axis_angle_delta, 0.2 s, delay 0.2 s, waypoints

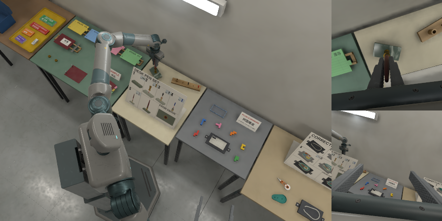R 456 -369 495, 58 81 -7, 81 -57 11, 128. L 501 678 131, 0 1 -100, 49 -87 -1, 14. Base. Camera 175 -392 1738, 16 39 -91, 95 -32 2

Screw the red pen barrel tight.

right position: 0.1 0.1 0.0; rotation: -0.58 -0.80 -0.13 0.1
left position: -0.1 -0.1 0.0; rotation: -0.69 0.64 0.35 0.5; gripper: 3.5
base: 0.0 -0.1 0.0
